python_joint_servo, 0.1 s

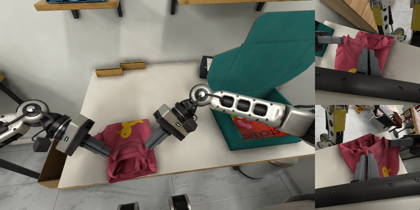R joints 45 44 -68 112 -72 60 -127, 291 -12 854, -36 76 -54, 26 64 72, 5. L joints 33 58 -54 111 -63 73 -144, 288 122 850, -39 -75 -54, -24 65 -73, 2. Torso joints 380. Base. Head -8 50. Camera 116 -11 1248, 64 -9 -77, -14 -99 0
right.servo_j([0.777, 0.769, -1.192, 1.957, -1.264, 1.053, -2.221])
right.gripper.move(0.005)
left.servo_j([0.573, 1.015, -0.939, 1.938, -1.105, 1.270, -2.512])
left.gripper.move(0.002)
torso.move(0.380)
base.move(0.000, 0.000, 0.000)
head.move(-0.139, 0.874)

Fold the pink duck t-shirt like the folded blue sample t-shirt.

right.servo_j([0.773, 0.781, -1.233, 1.987, -1.302, 1.024, -2.305])
right.gripper.move(0.007)
left.servo_j([0.543, 1.024, -0.944, 1.965, -1.141, 1.261, -2.611])
left.gripper.move(0.000)
